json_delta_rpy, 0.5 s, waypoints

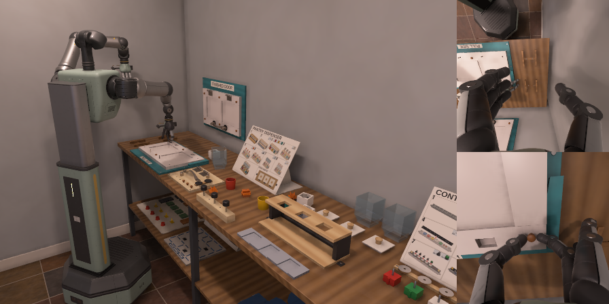R 650 -104 869, 1 1 -100, 53 85 2, 15, tips 0 -19 144, 23 87 142, 0 14 146, -23 79 144. L 578 192 1272, -1 0 -100, 63 77 -1, 76, tips 0 48 145, 23 -46 147, 0 -46 146, -23 -46 147. Base. Camera -1442 -1523 1619, 86 39 -32, 41 -91 0

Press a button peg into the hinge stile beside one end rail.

{"right": {"position": {"x": -1.3, "y": -2.3, "z": 17.1}, "grip": 0.17, "thumb": {"thumb_x": 0.0, "thumb_y": -2.3, "thumb_z": 0.2}, "index": {"index_x": 0.0, "index_y": 7.9, "index_z": -5.1}, "middle": {"middle_x": 0.0, "middle_y": 3.8, "middle_z": 0.0}, "ring": {"ring_x": 0.0, "ring_y": 11.2, "ring_z": -5.6}}, "left": {"position": {"x": 0.1, "y": 0.2, "z": -0.1}, "grip": 0.61, "thumb": {"thumb_x": 0.0, "thumb_y": 0.1, "thumb_z": -0.1}, "index": {"index_x": 0.0, "index_y": -0.3, "index_z": 0.0}, "middle": {"middle_x": 0.0, "middle_y": -0.3, "middle_z": 0.0}, "ring": {"ring_x": 0.0, "ring_y": -0.3, "ring_z": 0.0}}, "base": {"forward": 0.3, "left": 0.1, "turn_left": 0.0}}
